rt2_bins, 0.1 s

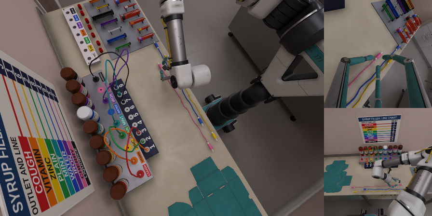R 370 -354 63, 5 -65 -76, -92 -33 22, 32, tips 0 -23 200, 20 11 199, -19 11 200. Base. Camera 624 -16 784, -18 -20 -96, -88 48 7

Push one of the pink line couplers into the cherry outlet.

0 128 128 127 127 130 129 208 128 128 128 128 128 128 128 128 128 128 128 128
